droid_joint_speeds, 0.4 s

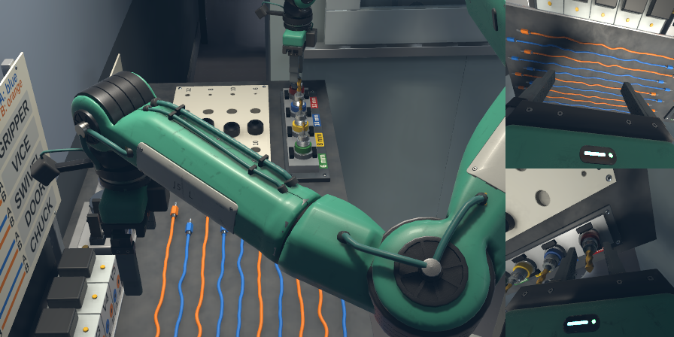R joints 11 79 -51 106 65 -57 45, 381 -502 956, 0 0 -100, -25 -97 0, 44. L joints 49 41 -49 92 61 -101 37, 619 295 1117, 0 0 -100, 0 -100 0, 110. Torso joints 901. Base. Camera 456 890 1676, 2 -81 -59, -100 -1 -2

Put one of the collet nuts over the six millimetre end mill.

[0.12, 0.18, 0.13, 0.27, 0.18, -0.23, 0.07, 0.52, 0.00, 0.00, 0.00, -0.01, 0.00, 0.00, 0.00, 0.00, -0.001, 0.000, 0.000, 0.000]
